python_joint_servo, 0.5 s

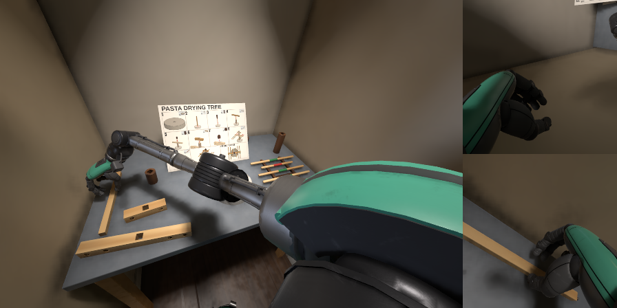R joints 71 7 -45 38 71 -65 -53, 667 -46 48, 0 0 -100, 42 91 0, 29, tips 15 25 124, 24 69 125, 6 68 125, -10 40 66, -21 39 60. L joints 136 -5 -50 47 47 -108 -29, 521 17 673, 49 59 -64, -68 72 15, 20, tips 15 -30 125, 21 -64 125, 4 -64 125, -12 -65 122, -28 -67 109. Torso joints 227. Base. Head -45 31. Camera 127 -64 531, 52 -61 -60, -70 -70 10
right.servo_j([1.236, 0.127, -0.789, 0.658, 1.237, -1.134, -0.920])
right.gripper.move(0.029)
right.move_thumb(0.015, 0.025, 0.124)
right.move_index(0.024, 0.069, 0.125)
right.move_middle(0.006, 0.068, 0.125)
right.move_ring(-0.010, 0.040, 0.066)
right.move_little(-0.021, 0.039, 0.060)
left.servo_j([2.371, -0.087, -0.876, 0.829, 0.829, -1.892, -0.500])
left.gripper.move(0.020)
left.move_thumb(0.015, -0.030, 0.125)
left.move_index(0.021, -0.064, 0.125)
left.move_middle(0.004, -0.064, 0.125)
left.move_ring(-0.012, -0.065, 0.122)
left.move_little(-0.028, -0.067, 0.109)
torso.move(0.227)
base.move(0.000, 0.000, 0.000)
head.move(-0.792, 0.545)

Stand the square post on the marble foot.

right.servo_j([1.230, 0.079, -0.773, 0.534, 1.247, -1.078, -1.016])
right.move_middle(0.006, 0.069, 0.125)
right.move_ring(-0.011, 0.040, 0.066)
left.move_thumb(0.015, -0.029, 0.125)
left.move_index(0.021, -0.065, 0.126)
left.move_little(-0.027, -0.068, 0.109)
